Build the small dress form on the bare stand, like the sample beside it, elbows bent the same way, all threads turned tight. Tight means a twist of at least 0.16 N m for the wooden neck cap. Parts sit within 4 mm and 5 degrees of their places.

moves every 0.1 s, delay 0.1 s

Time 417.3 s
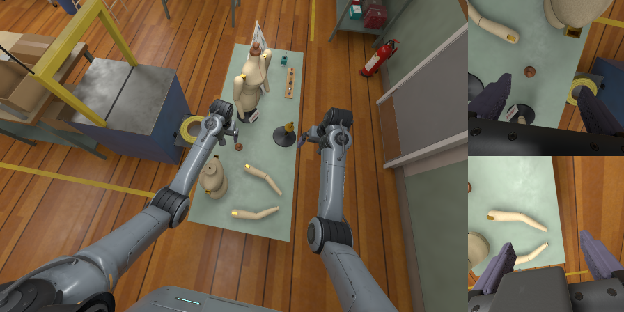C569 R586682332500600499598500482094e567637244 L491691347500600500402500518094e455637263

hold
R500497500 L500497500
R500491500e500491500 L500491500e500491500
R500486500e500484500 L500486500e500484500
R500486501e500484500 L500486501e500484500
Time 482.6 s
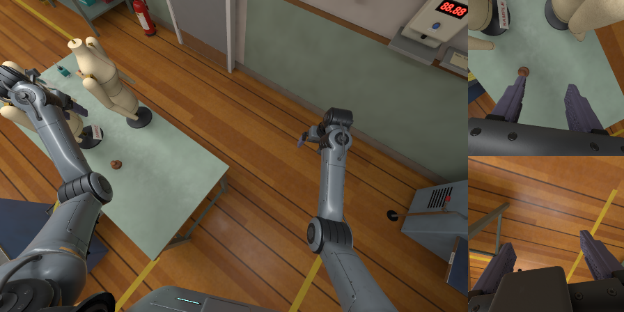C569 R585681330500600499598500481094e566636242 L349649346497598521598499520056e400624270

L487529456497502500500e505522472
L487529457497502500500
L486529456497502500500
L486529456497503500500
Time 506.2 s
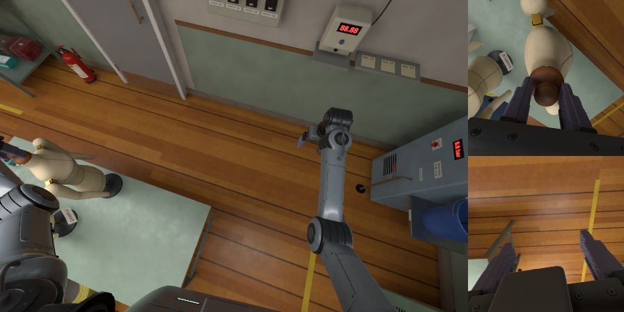C569 R580678331500600499598500482094e562633243 L298650306500600500596500530038e372609258

L500500500499448500500
L500500500499458500500
L500500500500469500462e497488508
L500500500500483500500
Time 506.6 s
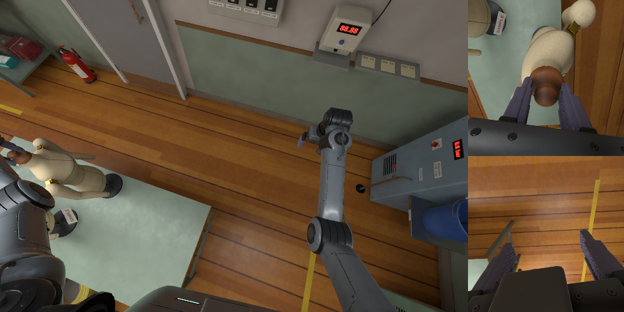C569 R580678331500600499598500482094e562633243 L298650306500600500549500587038e371606259

L500500500500494500500
hold
hold
L500500500500500500500
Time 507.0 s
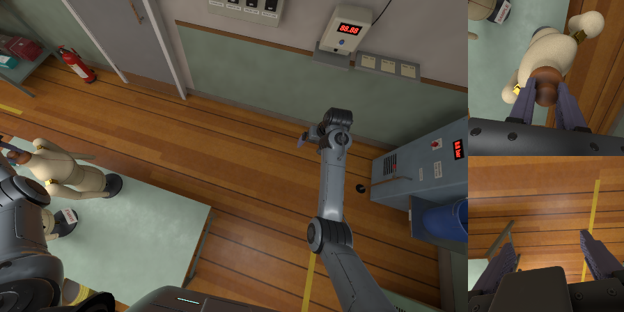C569 R580678331500600499598500482094e562633243 L298650306500600500535500594029e370603261

hold
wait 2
L500500500500511500500
L500500500500525500500
L500500500500539500500
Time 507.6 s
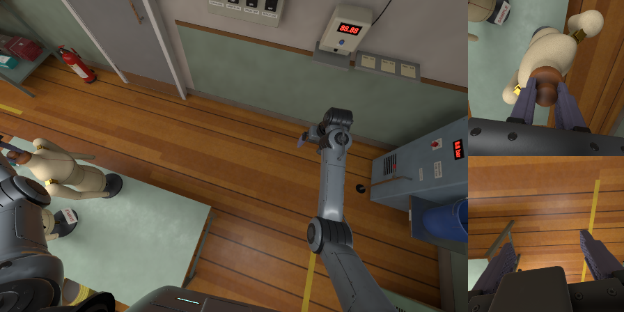C569 R580678331500600499598500482094e562633243 L298650306500600500541500591028e370604261

L500500500500549500500
L500500500500553500500
L500500500501554500500
L500500499501554500500
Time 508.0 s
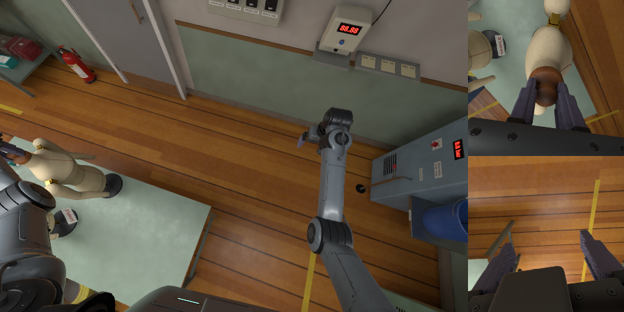C569 R580678331500600499598500482094e562633243 L299650307500600500590500544028e371607258

L500500499500554500500
L500500500500554500500
L500500500501554500500
L500500500501554500500
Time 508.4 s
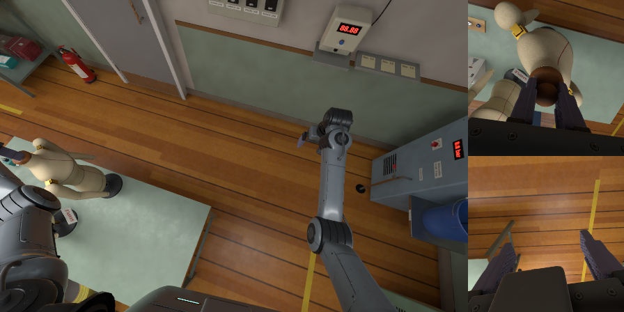C569 R580678331500600499598500482094e562633243 L299650306500600500593500464028e372610257

L499500500500554500500
L499500500500554500500
L500500500501554500500
L500500500501554500500
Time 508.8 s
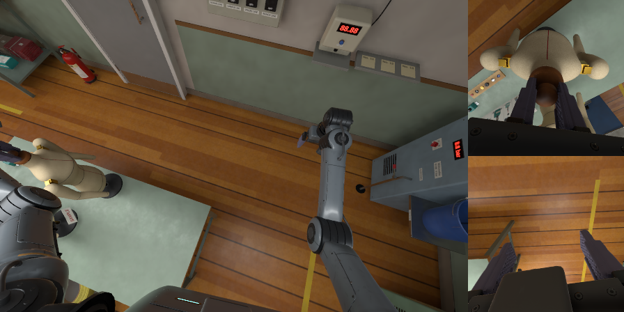C569 R580678331500600499598500482094e562633243 L298650306500600500536500407028e372610257

L500500500500554500500e494490501
L500500500500555500500
L500500500501554500500
L500500500500554500500e488484499
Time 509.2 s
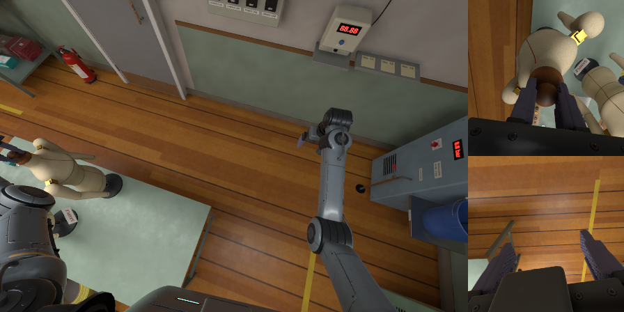C569 R580678331500600499598500482094e562633243 L299650306500600500455500411028e370607257

L500500501500554500500
L500500500500554499500
L500500500500554499500
L500500500500554500500
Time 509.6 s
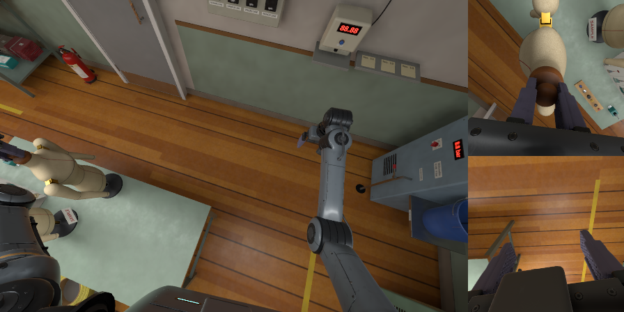C569 R580678331500600499598500482094e562633243 L299650306500600500404500473028e365599256

L500500500500554500500
L500500500500554499500
L500500499500554499500
L501500499500554500500e496491499
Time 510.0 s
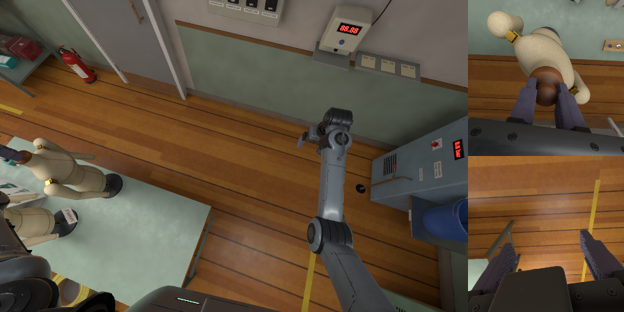C569 R580678331500600499598500482094e562633243 L298650307500600500415500553028e360590255

L501500500500554500500
L500500500500554500500
L500500500500555500500
L500500500500554500500
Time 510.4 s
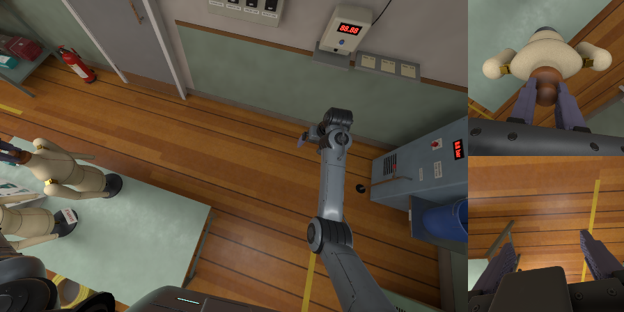C569 R580678331500600499598500482094e562633243 L298650306500600500481500598028e358586254

L500500500500553500500
L500500500500543500500
L500500499500531500510
L500500499500518500500
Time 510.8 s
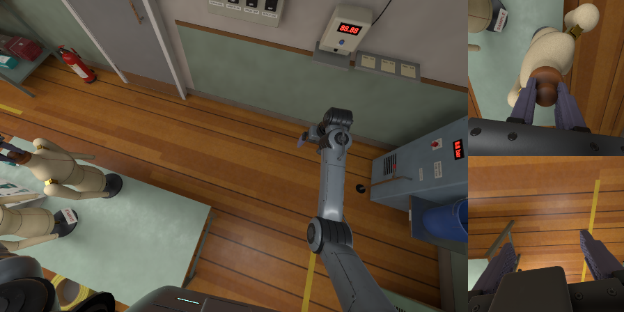C569 R580678331500600499598500482094e562633243 L299650307500600500554500584028e358582255

L500500500500507500500
hold
hold
hold
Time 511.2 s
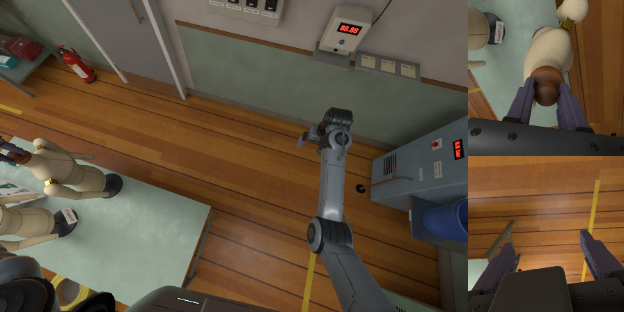C569 R580678331500600499598500482094e562633243 L298650306500600500567500574038e358582255

hold
hold
L500500500500489500500e501505499
L500500500500475500500
L500501499500462500500
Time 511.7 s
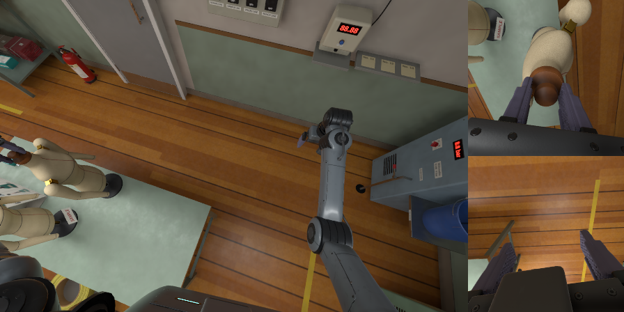C569 R580678331500600499598500482094e562633243 L299650306500600500557500582038e358583255

L500500500500452500500
L500500500500447500500
L500500500500446500500e503510500
L500500500500446500500
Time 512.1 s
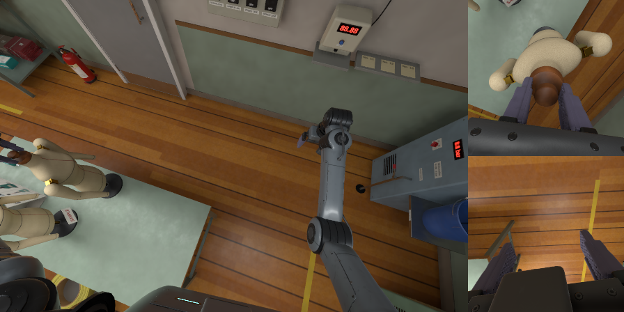C569 R580678331500600499598500482094e562633243 L298650306500600500488500599038e358585254

L500501500500446500500
L500500500500446500500
L500500500500447500500e507515502
L500500500500446500500
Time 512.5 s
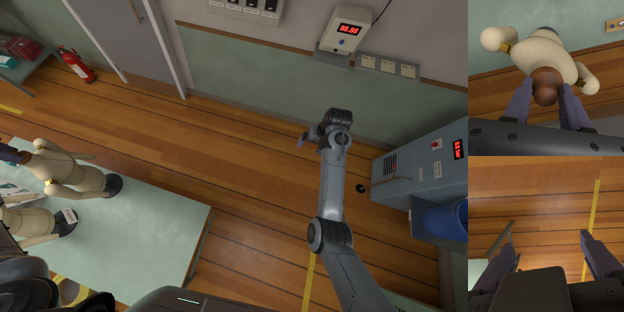C569 R580678331500600499598500482094e562633243 L298650306500600501419499559038e360590254

L501501500499446500500
L500500500499447500500
L500500500500446500500e509515503
L500500500500446500500
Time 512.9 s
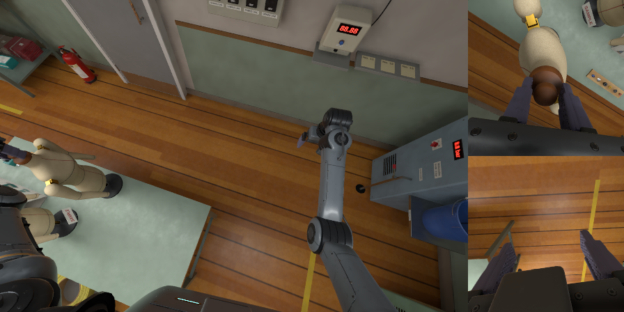C569 R580678331500600499598500482094e562633243 L298651306500600500402500481038e364598256

L500500500500447500500
L500500500500447500500
L500500500500446501500
L500500500499446501500
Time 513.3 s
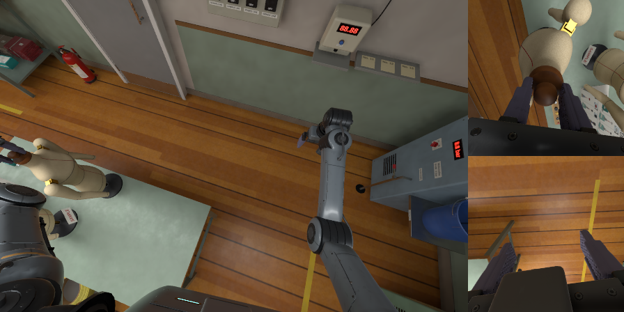C569 R580678331500600499598500482094e562633243 L298650306500600500447500415038e368604257

L500501500500447500500
L500500500500447500500
L500500500500447500500
L500500501500447500500
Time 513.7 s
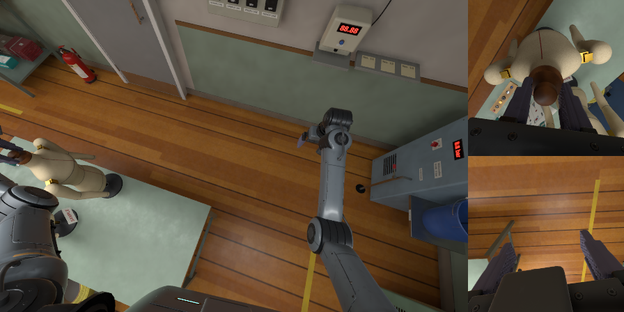C569 R580678331500600499598500482094e562633243 L299651306500600500527500404038e372609257

L500500500500447501500
L500500500499447501500
L500500500500447500500
L499499500500446500500
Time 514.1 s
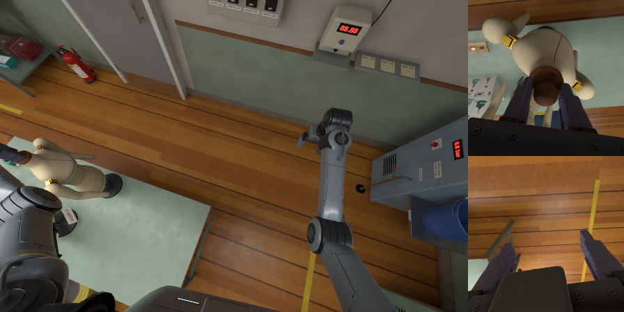C569 R580678331500600499598500482094e562633243 L299651306500600499588500453038e373610257

L500500500500446500500
L500500501500447500500
L500500500500447500500e498495503
L500500500499447500500
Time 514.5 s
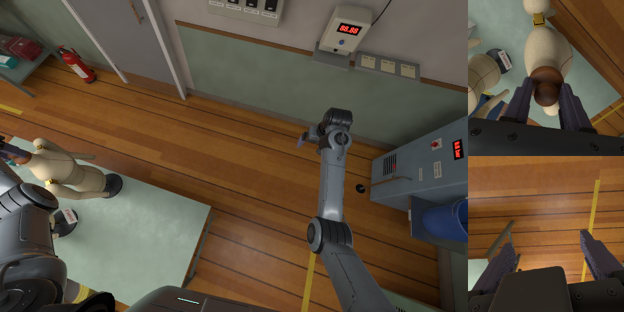C569 R580678331500600499598500482094e562633243 L298651307500600500594499533038e372608258

L500500500499449500500
L500499500500458500500
L500500500500469500461
L500501500499483500500
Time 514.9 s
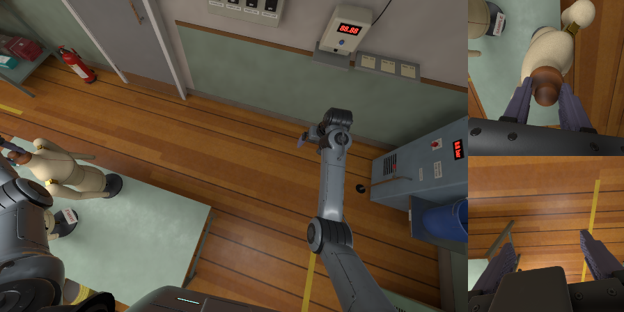C569 R580678331500600499598500482094e562633243 L299650306500600501551499586038e371605260

L500500500500494500500
hold
L500500500500500500500
hold
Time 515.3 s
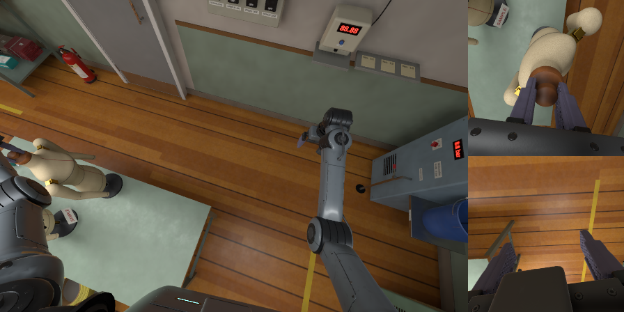C569 R580678331500600499598500482094e562633243 L298650306500600500541499591028e371604261

hold
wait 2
L500500500500512500500
L500500500500525500500
L500500500500538500500
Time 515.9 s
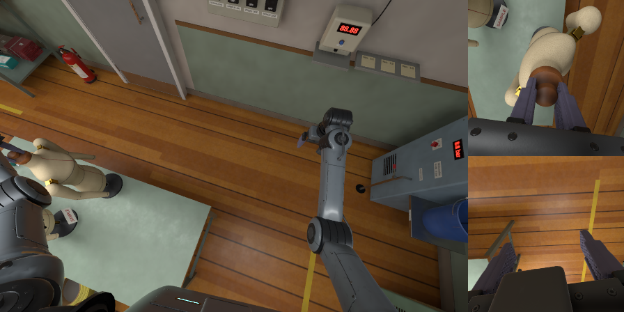C569 R580678331500600499598500482094e562633243 L298650307500600500548500588028e371604261

L500500500500549500500
L500500500500554500500
L500500500501554500500
L500500500501554500500
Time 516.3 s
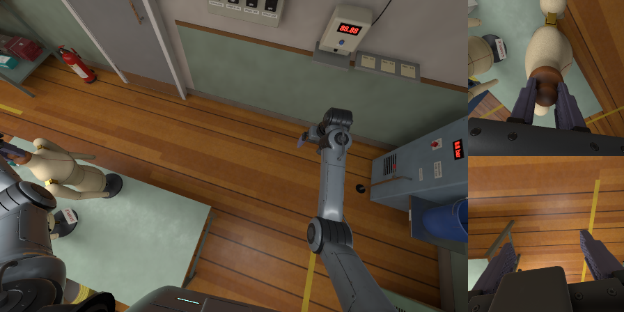C569 R580678331500600499598500482094e562633243 L299650307500600500593500537028e372607258

L500500500501554500500
L500500500501554500500
L499500500501554500500
L499500500501554500500
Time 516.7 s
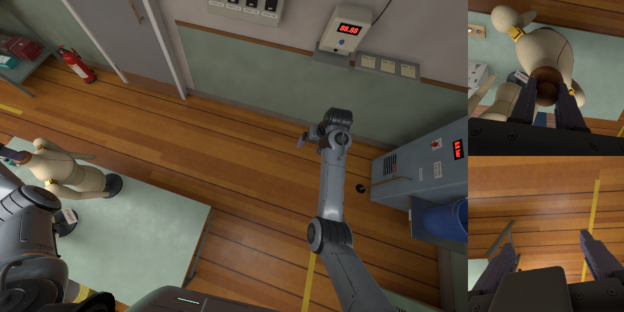C569 R580678331500600499598500482094e562633243 L299650307500600500590500457028e373610257

L500500500501554500500
L500500500501554500500
L500500500501554500500
L500500500501554500500
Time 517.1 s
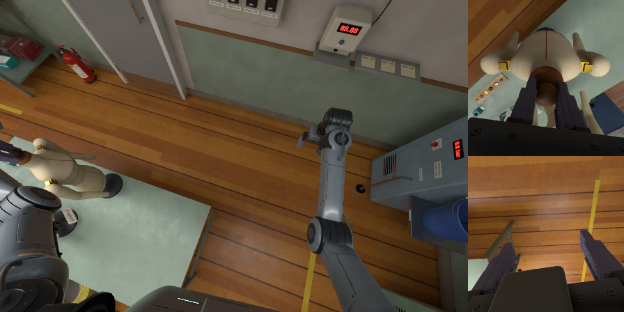C569 R580678331500600499598500482094e562633243 L299650306501600500529500404028e372610257

L500500500501554500500e494491501
L500500501501554500500
L500500501501554500500
L500500500501554500500e487481499
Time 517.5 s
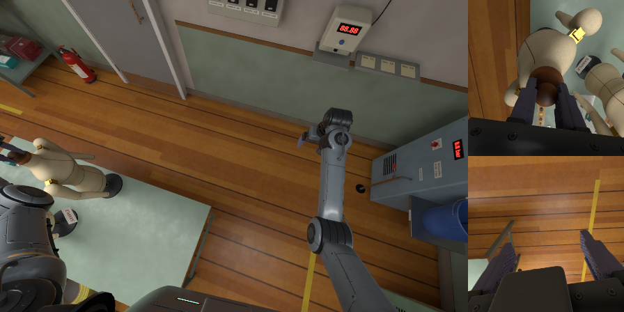C569 R580678331500600499598500482094e562633243 L299651306500600500449500414028e370607257

L500500500501554499500
L500500500501554499500
L500500500500554499500
L500500500500554500500
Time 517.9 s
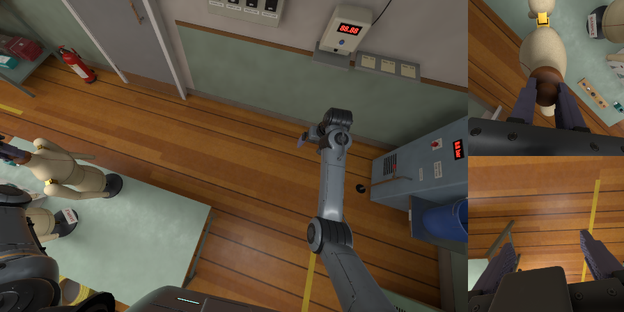C569 R580678331500600499598500482094e562633243 L298651306500600500402500480028e364598256

L501500500501554500500
L501500500500554500500
L500500500500554500500e495488499
L500500499500554500500
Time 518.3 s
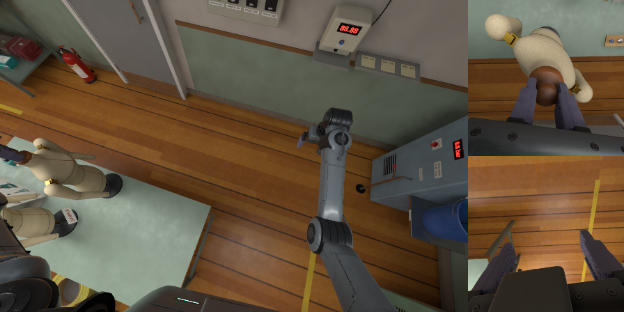C569 R580678331500600499598500482094e562633243 L299651307500600500419500558028e360590255

L500500500500555500500
L500500500500555500500e497491500
L500500500500554500500
L500500500500554500500
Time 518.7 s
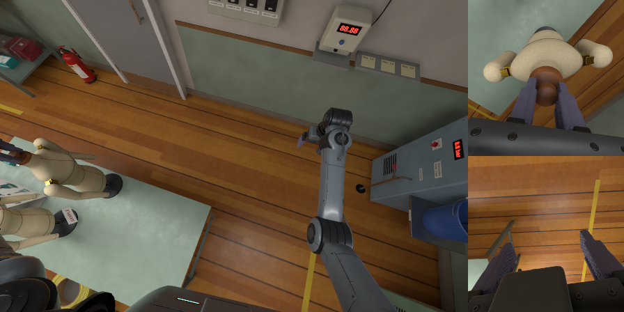C569 R580678331500600499598500482094e562633243 L299651306500600500489500599028e358586254

L500500500500552500500
L500500500500543500500
L500500500500532500510
L500500500500518500500
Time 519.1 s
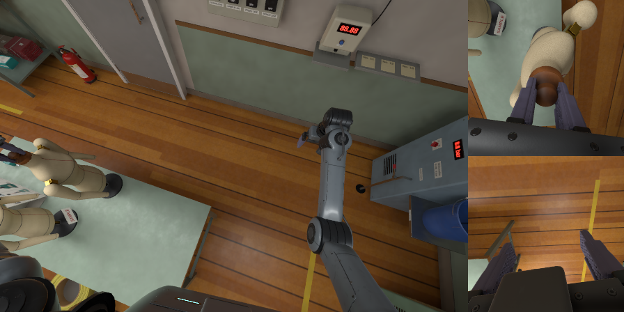C569 R580678331500600499598500482094e562633243 L299651307500600500560500580028e358583255

L500500499500507500500
hold
hold
L500500500
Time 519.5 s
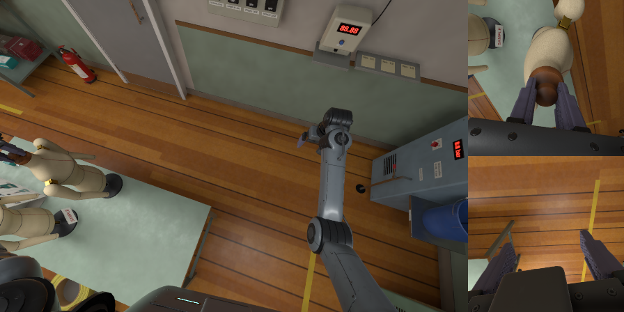C569 R580678331500600499598500482094e562633243 L299651306500600500572500569035e358582255

hold
hold
hold
L500500500500488500500e501505499
L500500500500475500500
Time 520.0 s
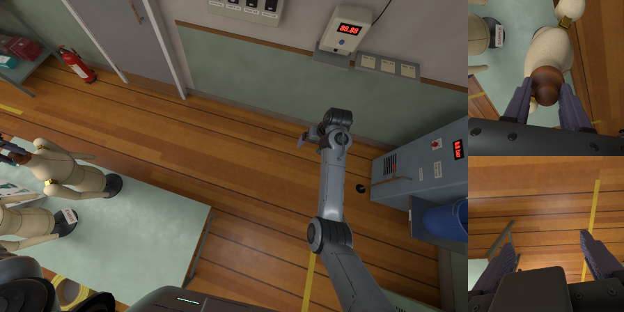C569 R580678331500600499598500482094e562633243 L298651306500600500571500571038e358582255

L500501500500462500500
L500500501500452500500
L500500501500448500500
L500500500500448500500e502510498
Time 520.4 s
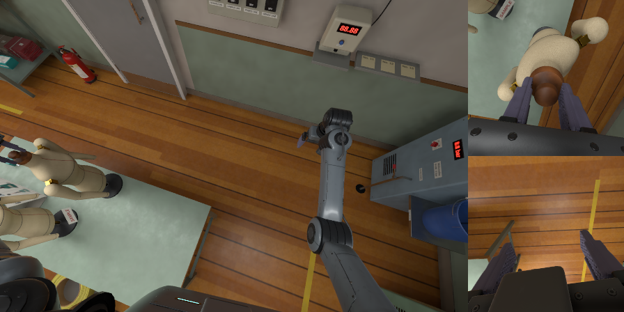C569 R580678331500600499598500482094e562633243 L298651307500600500516500599038e358584254

L500500499500448500500
L500501499500447500500
L500500500500447500500
L500500500499447500500e506514502
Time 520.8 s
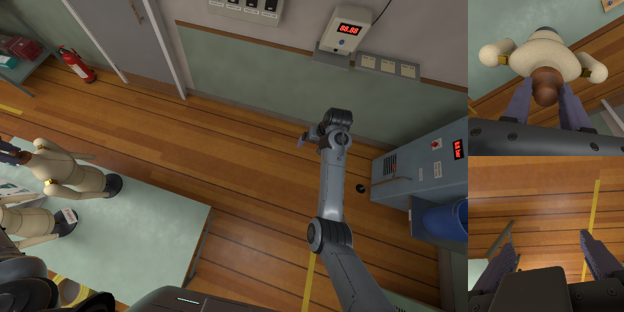C569 R580678331500600499598500482094e562633243 L298651306500600501440500580038e359588254

L500500500499447500500
L501501500500447500500
L500500500500447500500
L500500500500447500500
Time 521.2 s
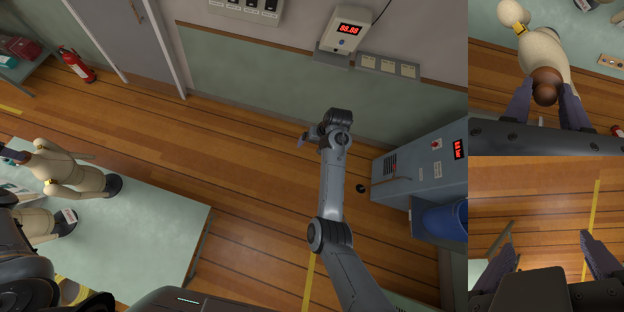C569 R580678331500600499598500482094e562633243 L298651306500600500401500512038e362595255

L500500500500448500500
L500500500499448500500
L500500500499447500500
L500500501500448501500
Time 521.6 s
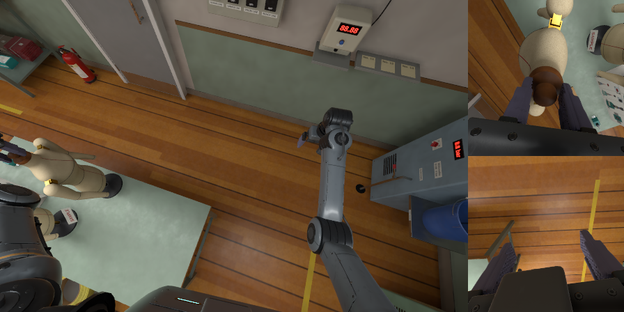C569 R580678331500600499598500482094e562633243 L298650306500600500423500436038e367602257

L500501500500448501500
L500500500500448500500
L500500500500448500500
L500500500500448500500
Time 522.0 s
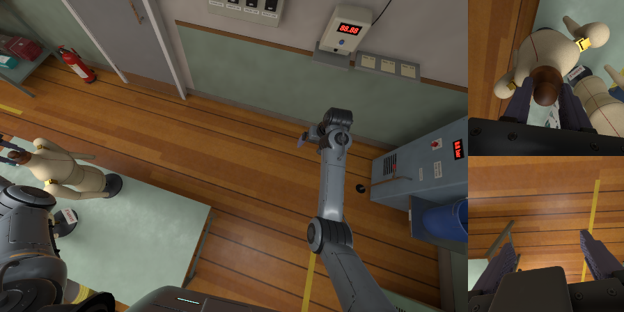C569 R580678331500600499598500482094e562633243 L298651306500600500492500400038e371608257

L500500500499447500500
L500500500499447500500
L500500500500448501500
L500500500500448501500
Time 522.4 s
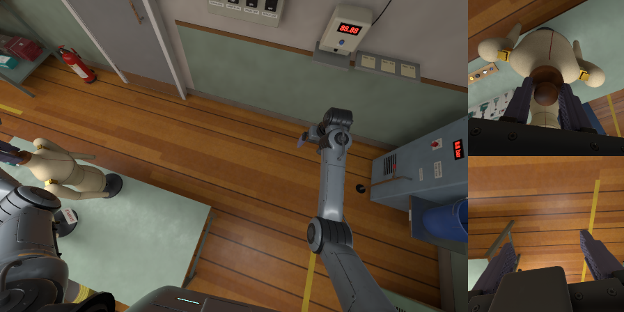C569 R580678331500600499598500482094e562633243 L299651306501600500567499426038e372610257

L500500501500447500500
L499500501500448500500
L500500500500448500500
L500500500500449500500e499497501
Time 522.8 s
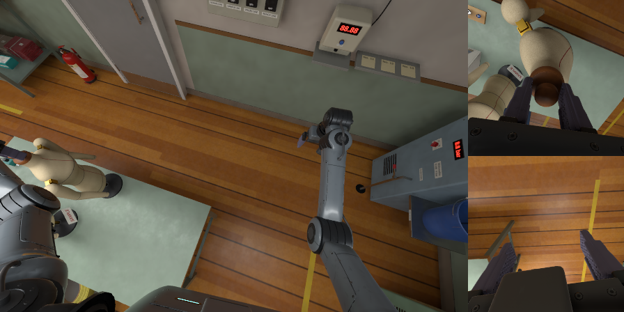C569 R580678331500600499598500482094e562633243 L298651306500600500600500496038e372609257

L500500500499458500500
L500500500499470500461
L500500500500483500500
L500500500500493500500
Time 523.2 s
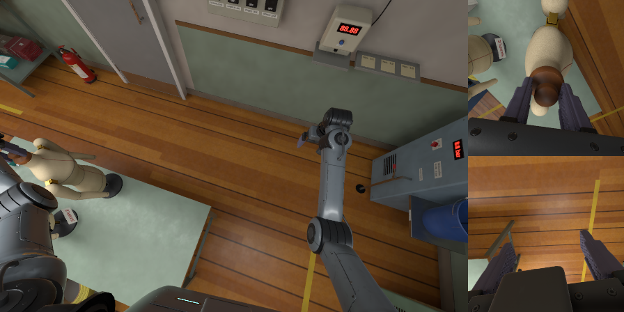C569 R580678331500600499598500482094e562633243 L299651306500600500586500551038e372608258

hold
hold
hold
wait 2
L500499500500512500500
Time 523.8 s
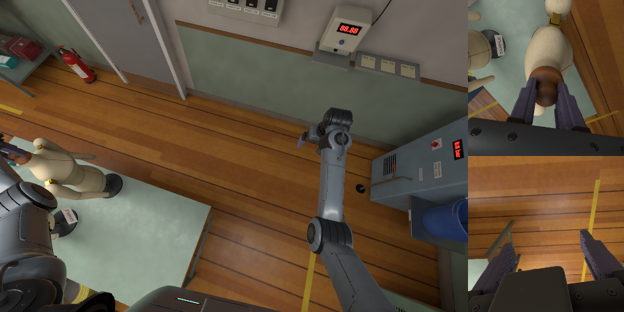C569 R580678331500600499598500482094e562633243 L299651306500600500584500554028e372607258

L500499500500525500500
L500499500501538500500
L500499500501548500500
L500499500501552500500
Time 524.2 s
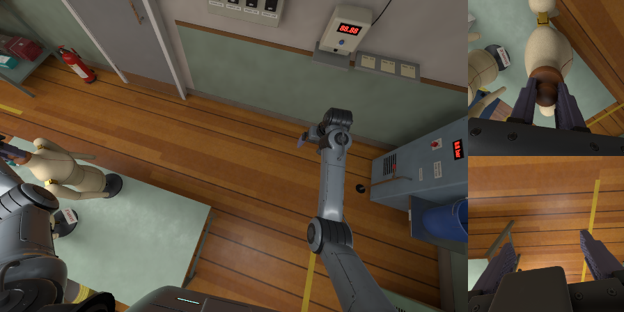C569 R580678331500600499598500482094e562633243 L299651306500600500598500521028e372609257

L499499500501552500500
L499499500500553499500
L500499500500553499500
L500499500501552500500
